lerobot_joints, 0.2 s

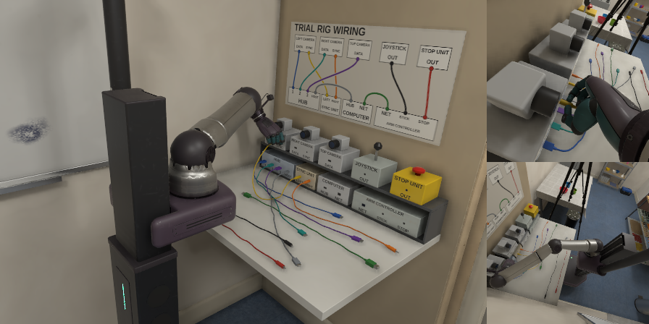R joints -26 78 47 32 96 -95 -30, 687 310 155, 39 5 -92, -1 -100 -6, 0, tips 16 36 106, 18 56 108, 6 45 62, -10 43 56, -22 42 51. Torso joints 724. Base. Camera -447 -806 683, 60 71 -36, 77 -64 4
{"j1.pos": -26.0, "j2.pos": 78.3, "j3.pos": 47.3, "j4.pos": 31.9, "j5.pos": 96.2, "j6.pos": -94.8, "j7.pos": -30.0, "grip.pos": 0, "thumb_x.pos": 16.2, "thumb_y.pos": 36.2, "thumb_z.pos": 105.7, "index_x.pos": 18.5, "index_y.pos": 56.2, "index_z.pos": 108.3, "middle_x.pos": 6.5, "middle_y.pos": 45.3, "middle_z.pos": 62.2, "ring_x.pos": -10.5, "ring_y.pos": 43.0, "ring_z.pos": 55.5, "little_x.pos": -21.8, "little_y.pos": 41.7, "little_z.pos": 50.6, "t1.pos": 723.6, "forward.pos": 0.0, "left.pos": 0.0, "turn_left.pos": 0.0}

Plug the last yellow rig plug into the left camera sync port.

{"j1.pos": -20.8, "j2.pos": 75.6, "j3.pos": 50.9, "j4.pos": 38.2, "j5.pos": 98.6, "j6.pos": -89.5, "j7.pos": -26.6, "grip.pos": 0, "thumb_x.pos": 23.3, "thumb_y.pos": 57.3, "thumb_z.pos": 92.6, "index_x.pos": 24.1, "index_y.pos": 33.7, "index_z.pos": 89.8, "middle_x.pos": 6.5, "middle_y.pos": 45.1, "middle_z.pos": 62.8, "ring_x.pos": -9.8, "ring_y.pos": 43.0, "ring_z.pos": 55.0, "little_x.pos": -21.4, "little_y.pos": 42.1, "little_z.pos": 50.5, "t1.pos": 723.6, "forward.pos": 0.0, "left.pos": 0.0, "turn_left.pos": 0.0}
